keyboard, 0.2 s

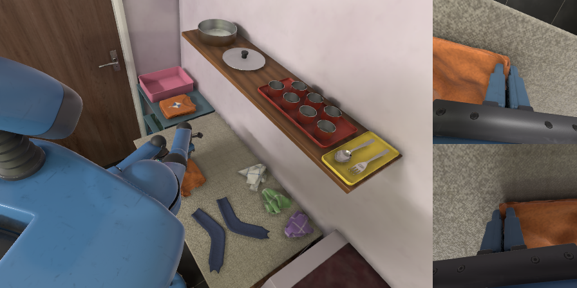R -85 1110 884, 5 100 3, 65 -1 -76, 7. L -194 1111 790, 6 100 5, -65 0 76, 8. Base. Camera 1147, 5 75 66, 100 -7 0

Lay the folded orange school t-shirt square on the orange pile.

R> r24 x3 L> r24 x1
